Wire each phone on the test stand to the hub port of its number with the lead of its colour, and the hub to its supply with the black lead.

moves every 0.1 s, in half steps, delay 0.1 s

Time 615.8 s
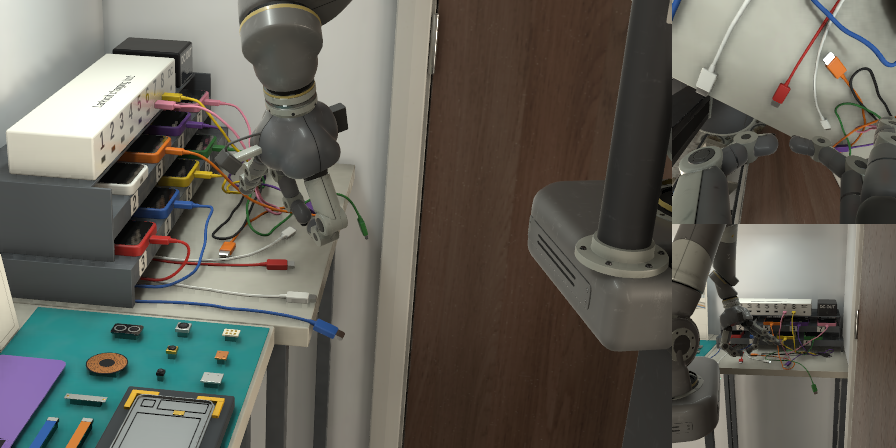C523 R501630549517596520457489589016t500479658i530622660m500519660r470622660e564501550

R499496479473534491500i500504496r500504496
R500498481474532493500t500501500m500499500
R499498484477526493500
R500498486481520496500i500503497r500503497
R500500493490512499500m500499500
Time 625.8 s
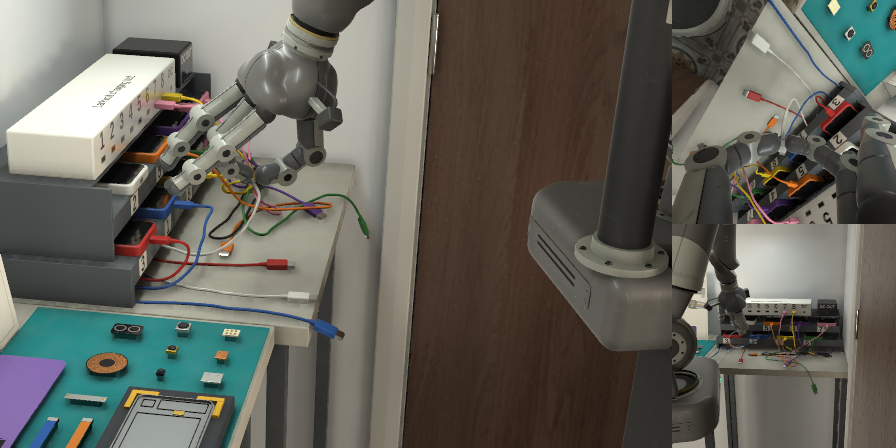C523 R480613543465594506425476438004t500484659i530607671m500511660r470596675e585493554

R452504502520430494500r500499501
R449506501522436493500
R450508503522442493500
R456508502519450493500
R464506503514460491500
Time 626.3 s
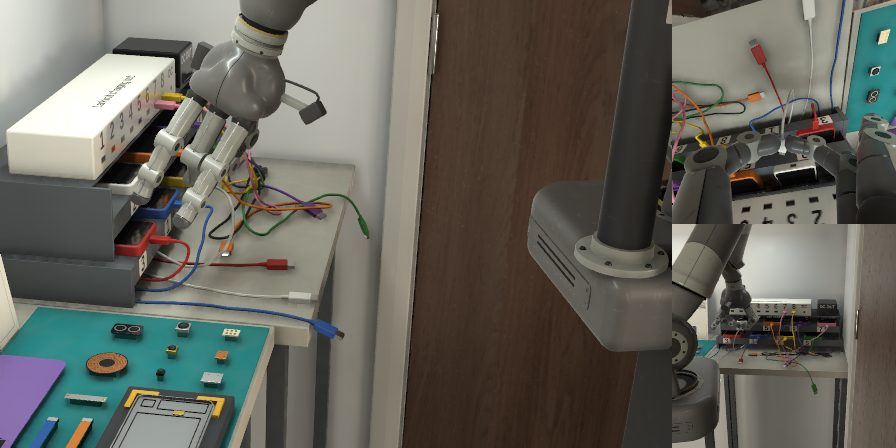C523 R467615543469595505473496404004t500484659i530607671m500511660r470595676e573503565

R471506502511468491500
R478504502507478493500
R491502501503490498500
R500500500
hold
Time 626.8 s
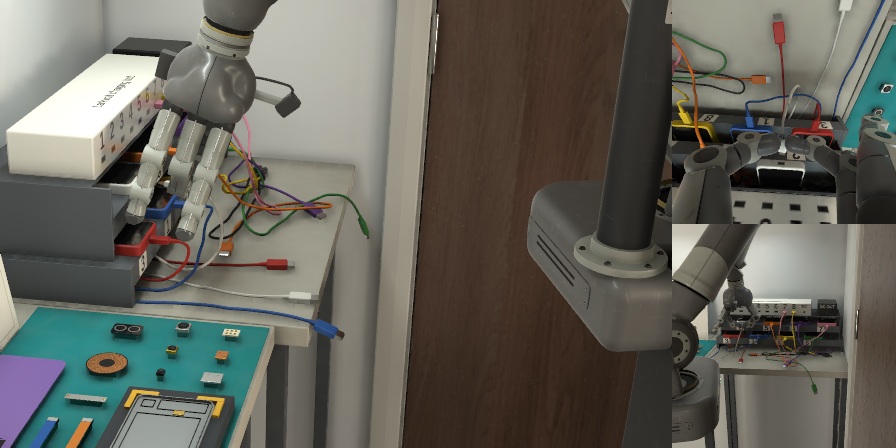C523 R462616544473596505490502401004t500484659i530607671m500511660r470595676e567508568

hold
hold
Rt500516489i500505496r500514493
hold
Ri500505496r500514492
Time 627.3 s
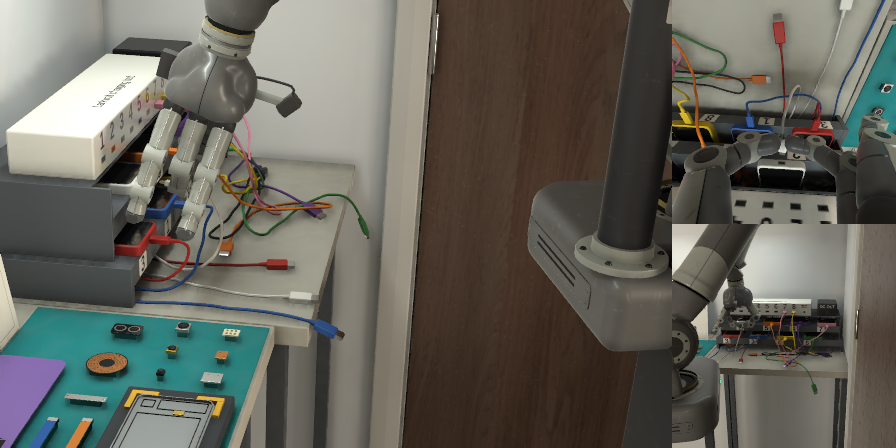C523 R462616544473596505490502401004t500484659i530607671m500511660r470605672e567508568

Rr500513491
R500498500502500499500i500506496r500512491
Rr500512491
Rr500511491
Ri500505496
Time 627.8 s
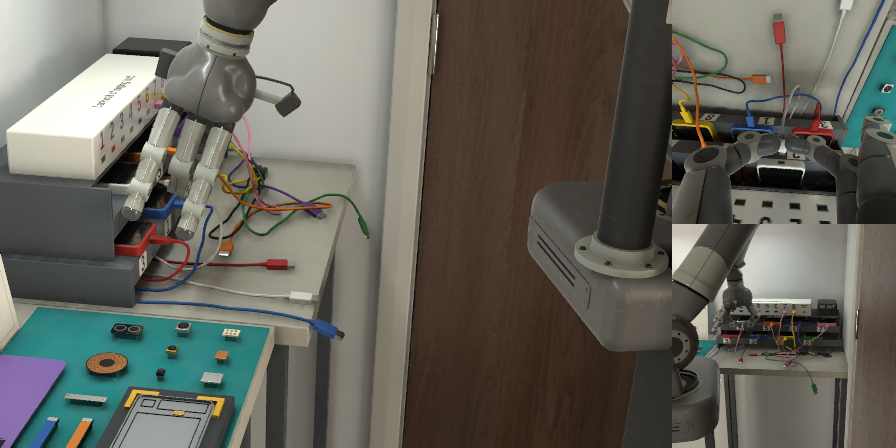C523 R462616544473596506490503401004t500484659i530610669m500511660r470623659e567508567

hold
hold
hold
Re500486477
Re500476458
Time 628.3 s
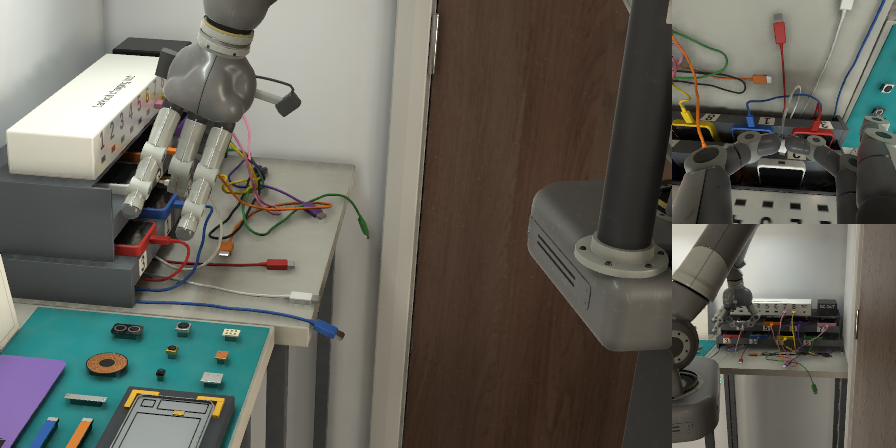C523 R462616544473596505489503401004t500484659i530609670m500511660r470625656e567507565

Re500476455
Re500480458
Re499482461
Re499484461
Re499486461
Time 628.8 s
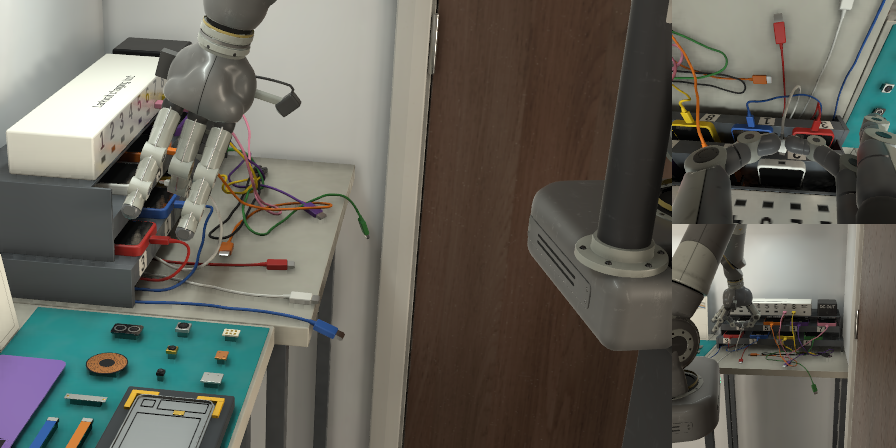C523 R462616544473596505490503401004t500484659i530609670m500511660r470625656e567501554

Re497488462
Re498490463
Re498490466
Re498492471
hold
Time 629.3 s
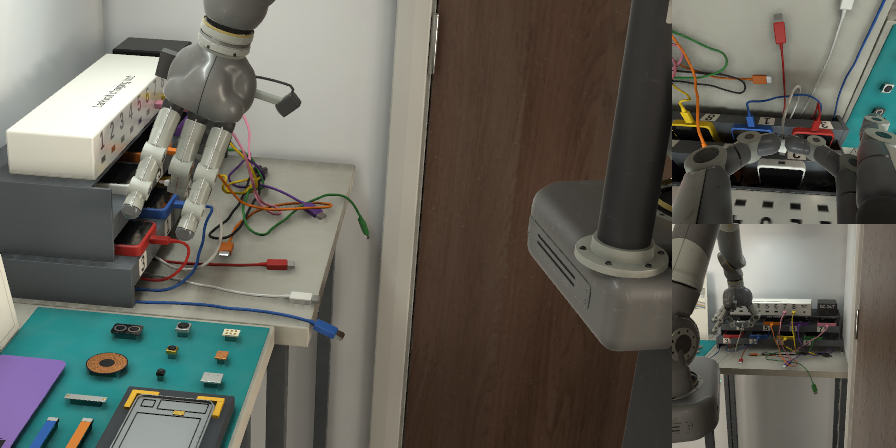C523 R462616544473596505490503401004t500484659i530609670m500511660r470625656e566498544

hold
R498500501506496499500
R493500500512494500500
R486498500512496500500
R482498502
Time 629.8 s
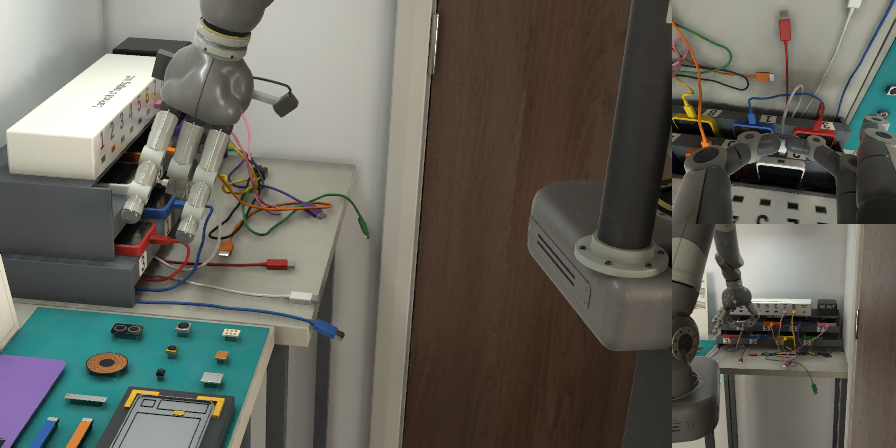C523 R461615544473596511493509401004t500484659i530609670m500511660r470625656e564499542

R483500503
R485500502
R491498501
R496500500501500502500
R497500502499500513500
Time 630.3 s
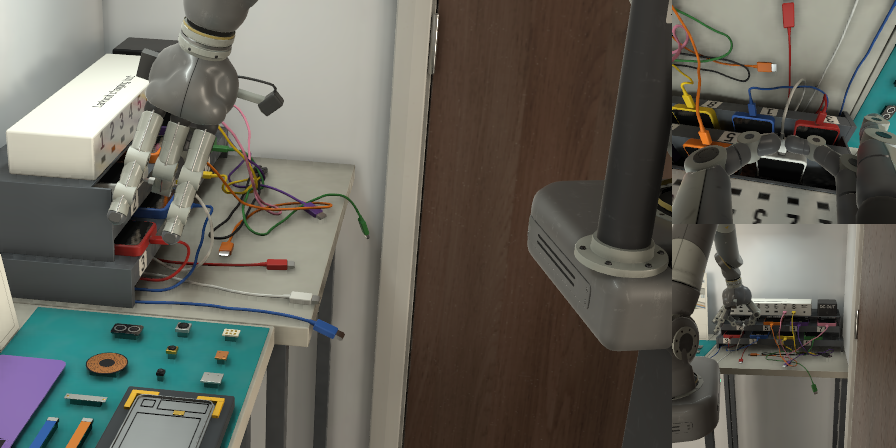C523 R457615545473596511493510401004t500484659i530609670m500511660r470625656e562500542

R500500500495500527500
R503498501495498536500
R503496501494498539500
R503498501497500533500
R502498499499500522500
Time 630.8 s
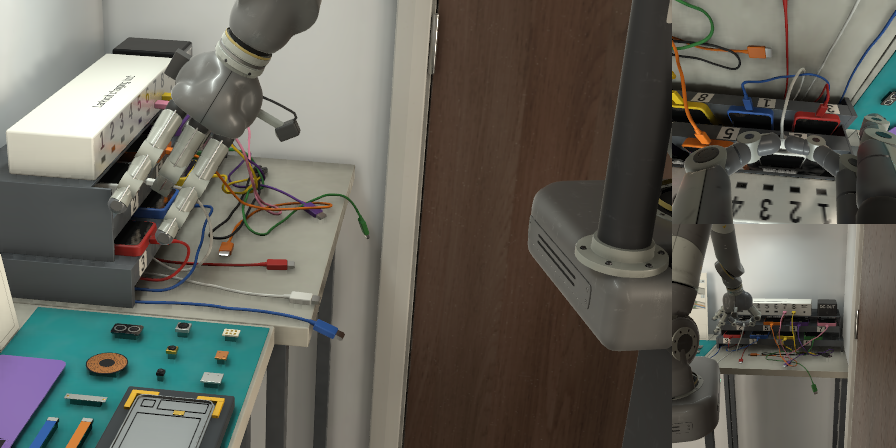C523 R457615545446584507491503400004t500484659i530609670m500511660r470625656e571495539

R501500497501500516500
R499498498501500513500
R500498500500500512500
R500498500501500509500
R500500500503502508500
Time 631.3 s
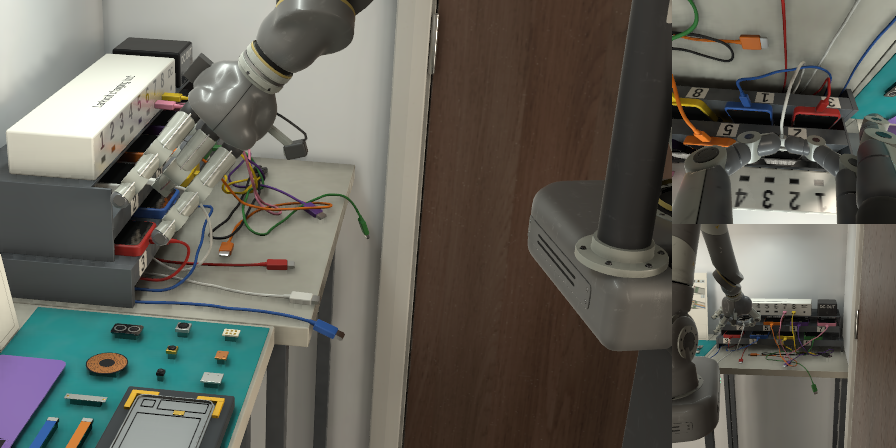C523 R457615544437577507491502400004t500484659i530609670m500511660r470625656e572493532

R500500500501502509500
R501500497501500509500
R500500500501500513500
R500500500502502515500
R500498500504502514500
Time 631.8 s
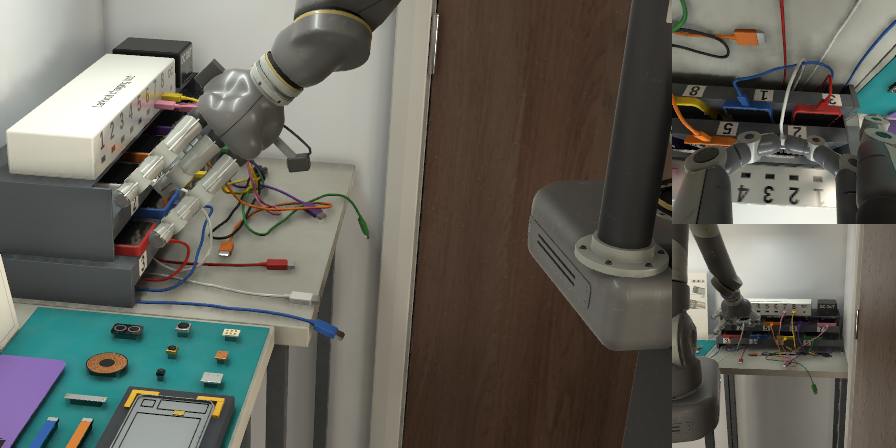C523 R457616544429570508490501401004t500484659i530609670m500511660r470625656e570494520

R499496503503502508500
hold
hold
hold
hold
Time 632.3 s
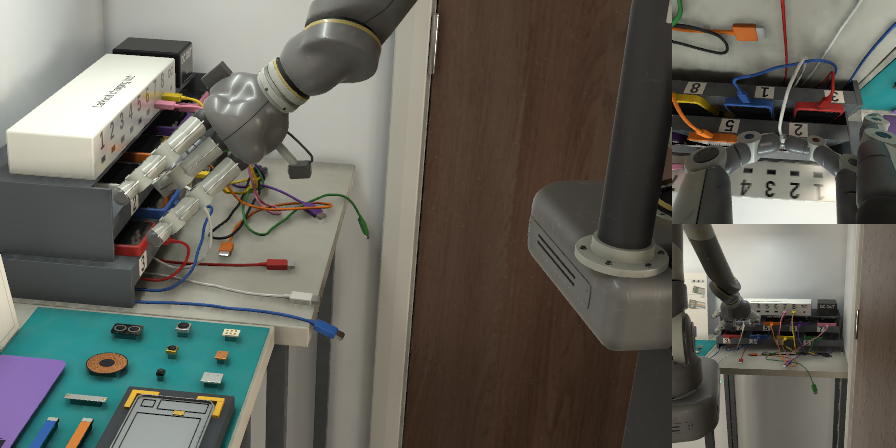C523 R457615544426567510489502401004t500484659i530609670m500511660r470625656e570494518

Re500500512
hold
Re504498521
hold
Re503498524
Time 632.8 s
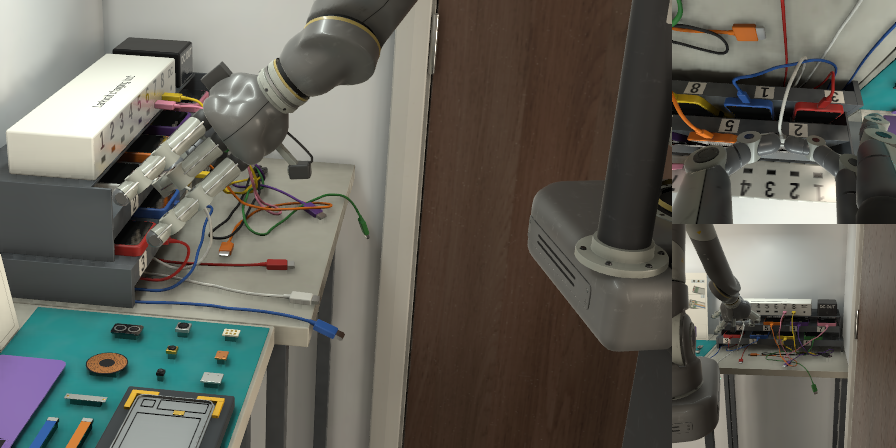C523 R457615545426567510489502401004t500483660i530609670m500510659r470625656e570494521

hold
Re503498524
hold
Re503500524
R501502497501500502500
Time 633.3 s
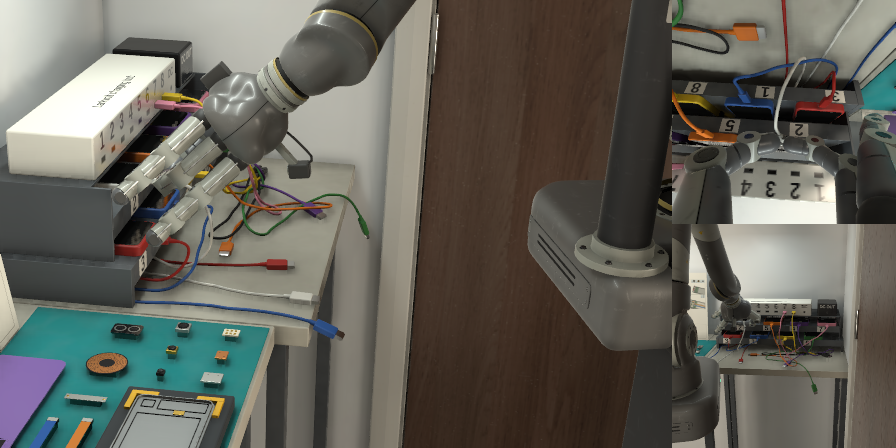C523 R457615544426567510489502401000t500483661i530609670m500504654r470625656e571493527

R503502501504504500500
R502502496508506497500r500502498
R501500497509506499500
R501500502509506499500
R499500503506504499500
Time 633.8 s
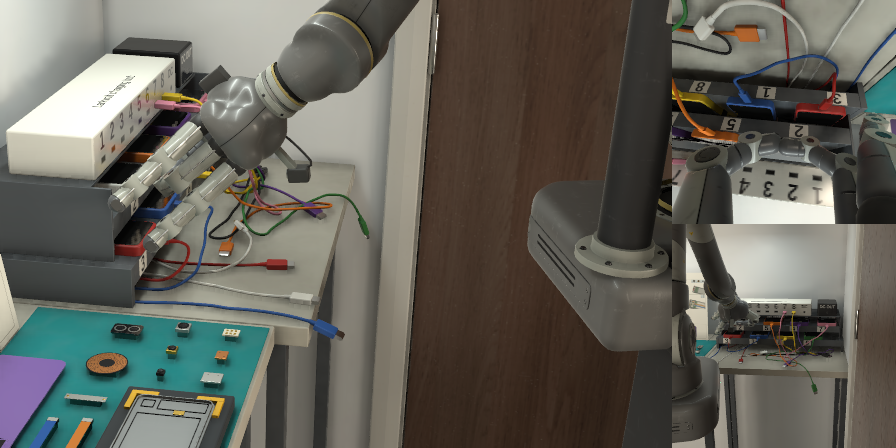C523 R457615544427567517484509402000t500485659i530609670m500503654r470626656e570494519

R497500499504504500500
hold
hold
R500500500
hold
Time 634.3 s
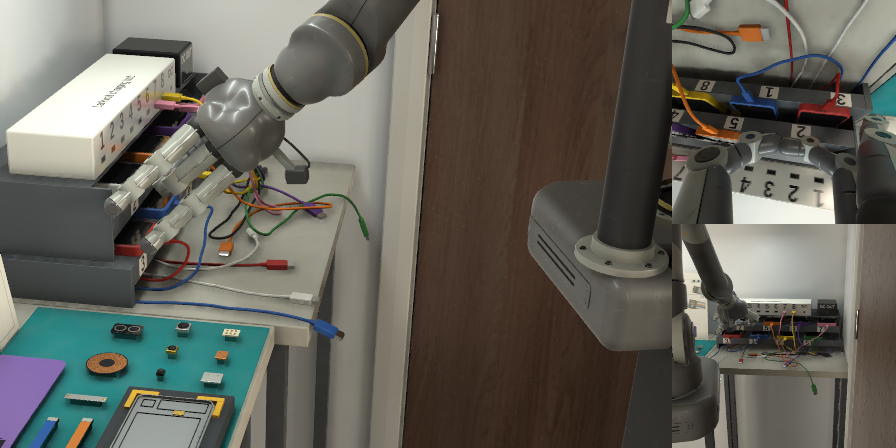C523 R457615544428566520483510402000t500485659i530609670m500503654r470626656e569494516

hold
hold
hold
R507492500496496493500t500497499i500512491m500510506r500499501
R515484502492494484500t500495500m500515507
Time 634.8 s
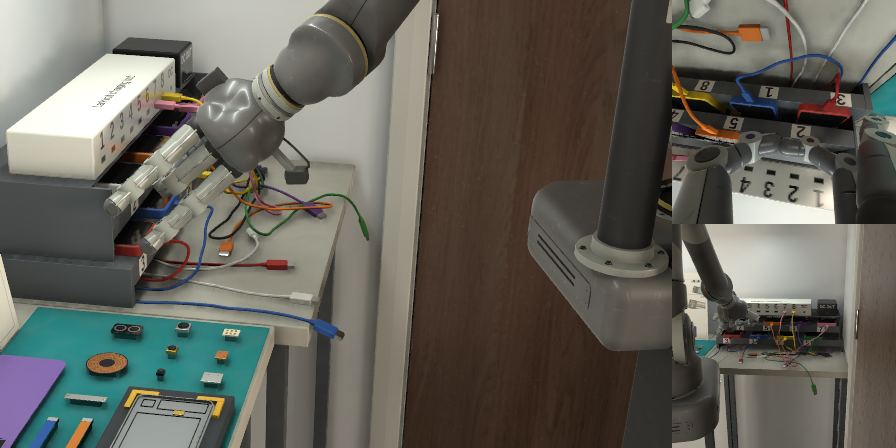C523 R457615544429568518484510402000t500485659i530610669m500503654r470626656e570494518

R523476507489494479500t500495500m500515506
R523474507486494478500t500496500
R520480516488494481500i500505495m500503501
R514486522493494488500
R512490523493496493500i500504496
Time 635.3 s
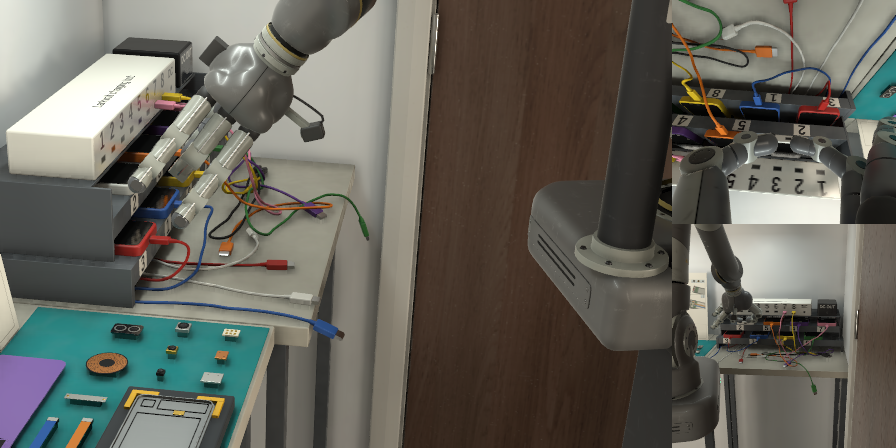C523 R463610547441580508490503401015t500480658i530620661m500518660r470625657e578491529

R510490524493496493500e510500527
R514492541491494494500e508500528
R515490554491494494500e510502539
R515492566491494496500e510504546
R515494569493494500500
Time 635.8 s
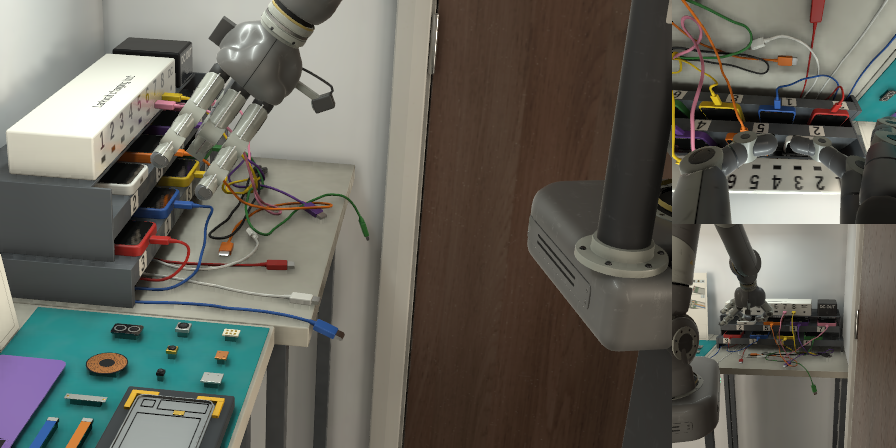C523 R466608560445584500495497400015t500480658i530620661m500518660r470625657e581491539

R508502561495496508500i500505496
R501512554499498513500
R489520540501500513500
R479526520500500512500
R477526505501500509500e496524561
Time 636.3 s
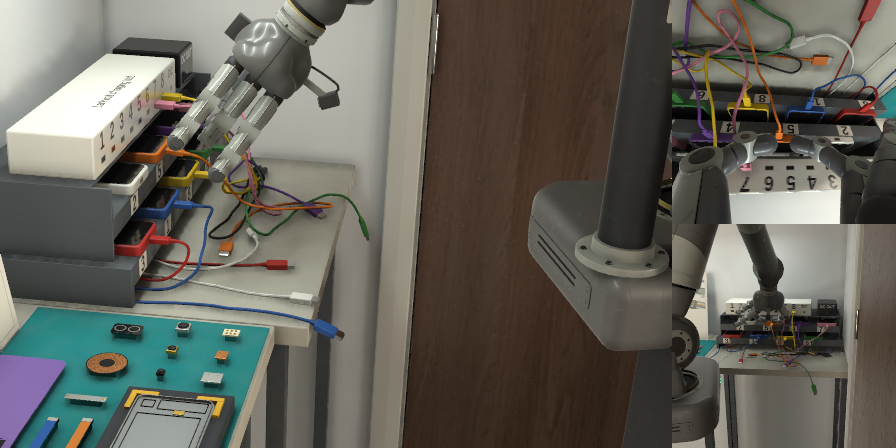C523 R465611572438578497498494400015t500480658i530625657m500518660r470625657e581494553

R481522503500500507500t500501500e498522553
R485516502501500506500e497518540
R488512500500500504500
hold
hold
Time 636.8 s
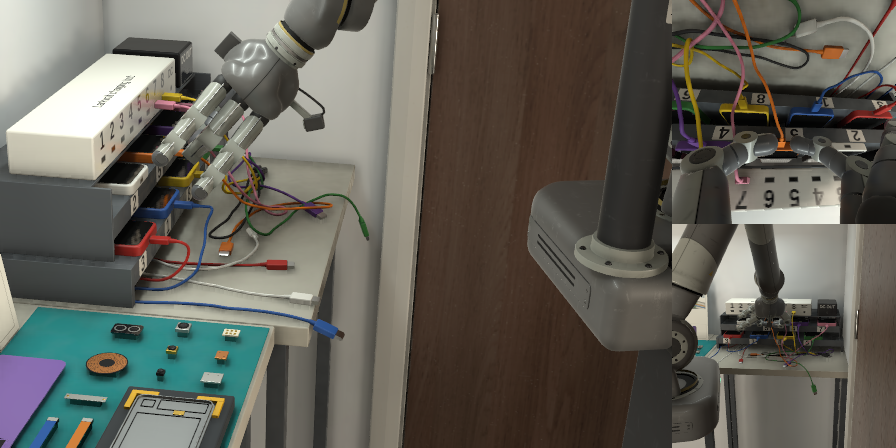C523 R461616572435576497498494400014t500481658i530625657m500518660r470625657e580499562

R500500500
hold
hold
hold
hold
Rt500505500m500495500
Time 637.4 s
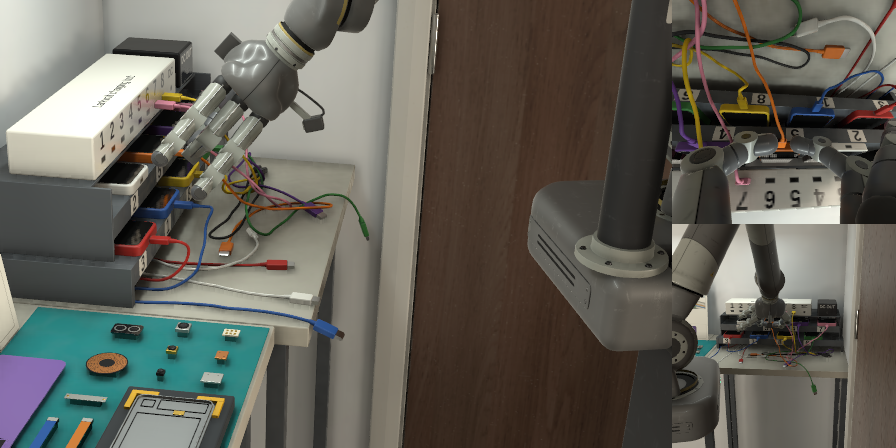C523 R461616572434575497498494400014t500481658i530625657m500518660r470625657e580499563

hold
Rm500494500
Rt500504500m500494500
R501500502t500503500m500494500
Rt500504500m500494500
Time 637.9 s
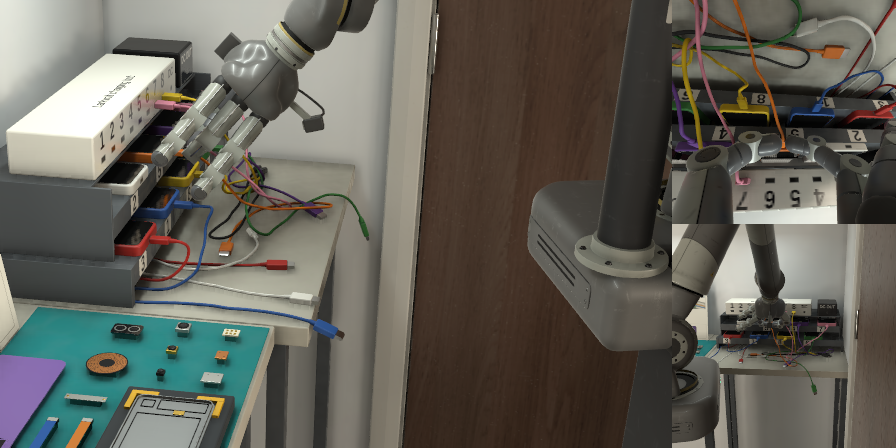C523 R461616572434575497498494400000t500486658i530625657m500510661r470625657e580499563

Rt500504500m500494500
Rt500504499m500494499
Rt500505499m500495499
Rt500505499
R497500499t500503498i500499501m500494497
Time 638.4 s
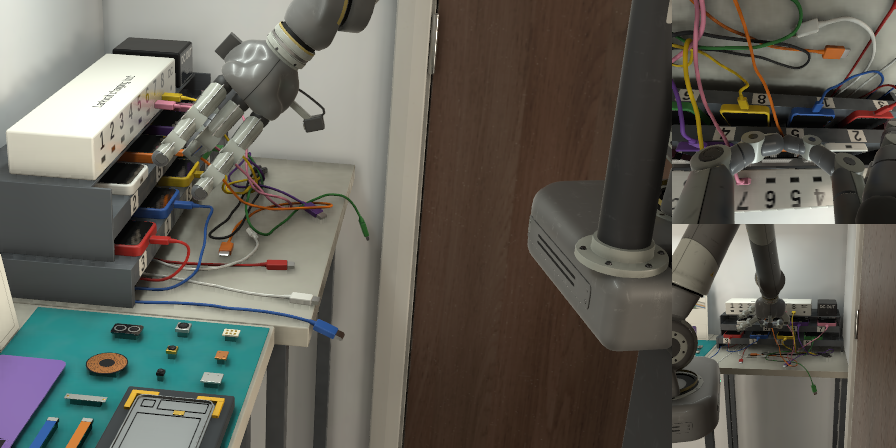C523 R461616573434575497498494400000t500489659i530625657m500507662r470625657e580499563

R496500500t500508494i500496503m500485490r500497503
R491500501t500513490i500493506m500477483r500493506
R489498502t500515489i500493506m500474481r500491508
R488498503i500492506r500492507
R485498502i500492506m500475482r500492506
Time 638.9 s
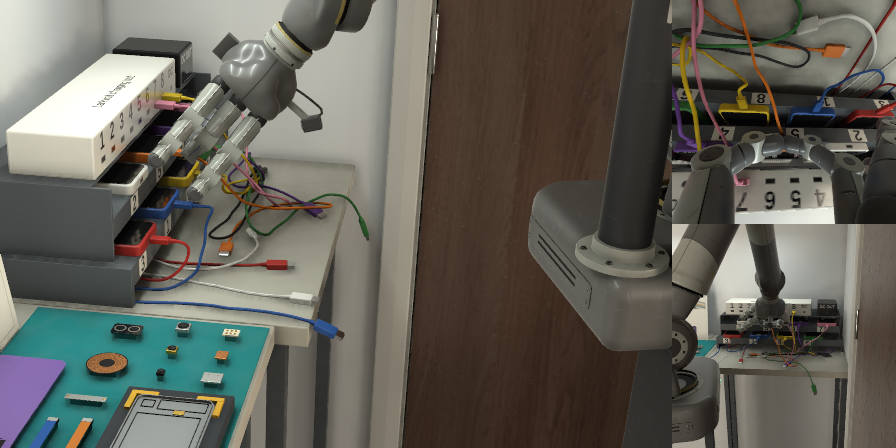C523 R460616573435576497498494400000t500489658i530617663m500507661r470617664e579499562

R485500502i500492506r500492506
Ri500492505r500494504
Ri500492505r500495504
Ri500493504r500497502
Ri500492504r500497502
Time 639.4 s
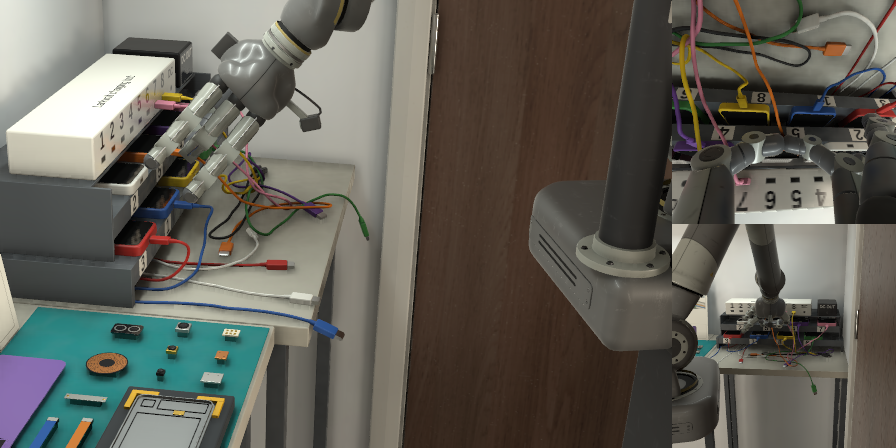C523 R460616573435576497498494400000t500489658i530605671m500507661r470608670e579499562

Ri500493504
Ri500494503
R489500502t500513491i500498501m500477484r500501499
R496500500t500505495i500510494m500489491r500508494
R500500500t500495499i500518489m500504497r500510493
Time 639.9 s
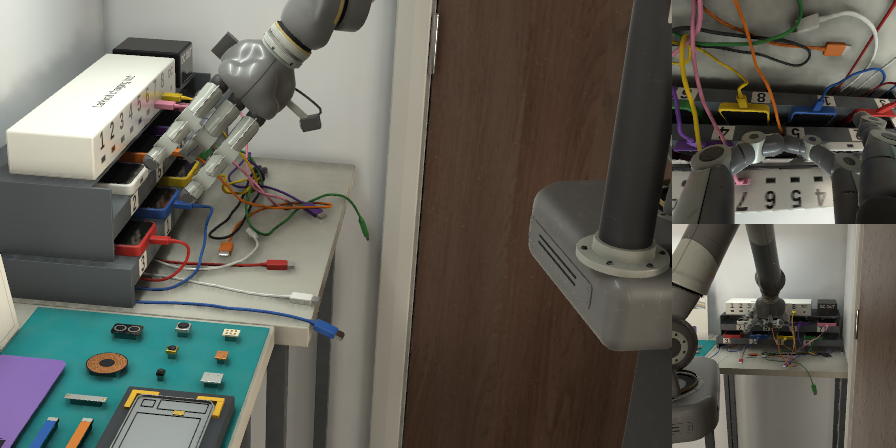C523 R460616572435576497498494400000t500489658i530600674m500507661r470607670e579499562

R500500500t500491500i500520487m500511499r500512491
R501496502t500491501i500516489m500512501r500512490
R506490501i500511491m500509502r500510492
R509488499501500497500m500503501
R511486498501502490500t500499500e492482453
